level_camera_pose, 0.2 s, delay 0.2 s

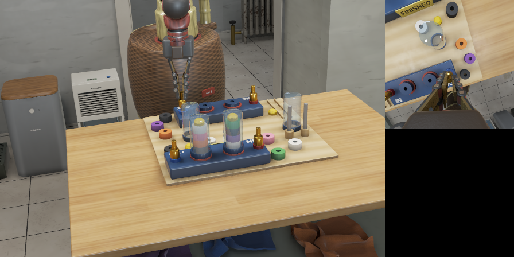R -72 655 1617, 0 100 -1, -100 0 7, 10. Base. Camera 769, -2 44 90, 100 6 0
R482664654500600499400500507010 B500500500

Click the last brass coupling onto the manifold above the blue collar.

R482668655500600499400500507000
